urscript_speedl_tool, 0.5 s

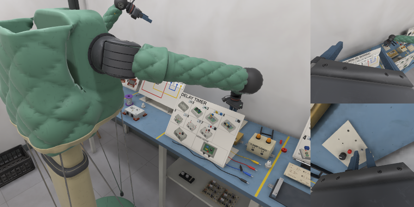R 541 792 1240, 0 100 0, -42 0 91, 21. L -51 184 1527, 83 51 25, 23 9 -97, 110. Base. Camera 840, 0 49 87, 100 1 0

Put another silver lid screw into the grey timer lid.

speedl(in_tool([0.001, 0.000, 0.039, 0.00, 0.00, 0.00]), a=5) # right
rq_move(207) # right
speedl(in_tool([0.000, 0.000, 0.000, 0.00, 0.00, 0.00]), a=5) # left
rq_move(0) # left
set_base([0.000, 0.000, 0.000])
